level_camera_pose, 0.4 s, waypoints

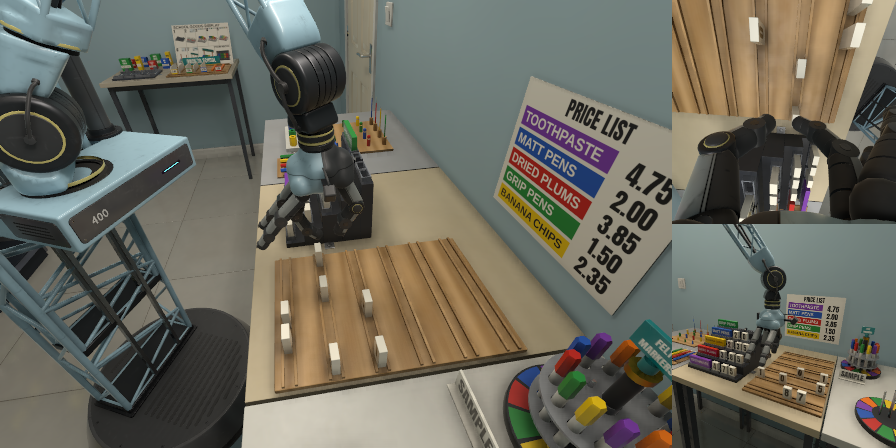R -30 393 498, 5 100 2, -99 5 -15, 22, tips 0 -23 176, 30 124 157, 0 21 178, -30 123 158. Base. Camera 525, -2 61 79, 100 3 0
R493598375505600502401505485022t500500500i500500500m500500500r500500500 B500500500

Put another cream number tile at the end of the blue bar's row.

R490609357505600501401506485021m500499500r500501499
